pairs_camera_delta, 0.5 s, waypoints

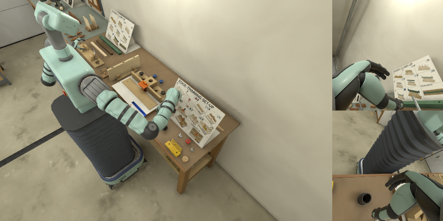R -10 28 1238, 23 60 76, -96 -1 29, 56, tips 13 5 104, 18 74 105, 4 73 105. L -694 -559 1598, 51 -12 85, 0 99 14, 60, tips 12 -3 104, 18 -76 105, 4 -76 105. Base. Camera 1182, 0 -61 -80

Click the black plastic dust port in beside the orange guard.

R: position x=+1 y=+73 z=+99 rotation rx=+2.0 ry=-5.0 rz=+14.6 grip=-1 thumb thumb_x=+0 thumb_y=+0 thumb_z=+0 index index_x=+0 index_y=+0 index_z=+0 middle middle_x=+0 middle_y=+0 middle_z=+0 | L: position x=+0 y=+0 z=-1 rotation rx=+0.0 ry=+0.0 rz=+0.0 grip=+1 thumb thumb_x=+0 thumb_y=+0 thumb_z=+0 index index_x=+0 index_y=+0 index_z=+0 middle middle_x=+0 middle_y=-1 middle_z=+0 | base forward=+0 left=+0 turn_left=+0.0
